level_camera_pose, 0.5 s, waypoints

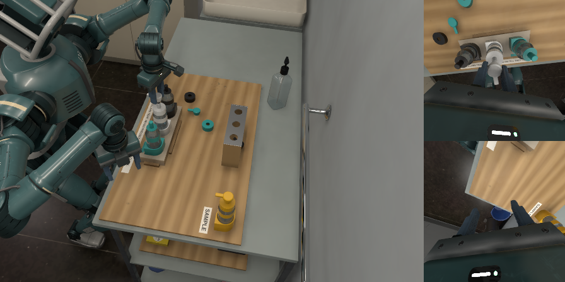R -219 798 540, 1 100 0, 87 -1 49, 70. L -156 795 832, 0 100 0, -51 0 -86, 29. Base. Camera 1004, 3 78 63, 100 -3 0
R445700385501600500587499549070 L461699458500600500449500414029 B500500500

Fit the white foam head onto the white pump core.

L461703458499600501448500414000
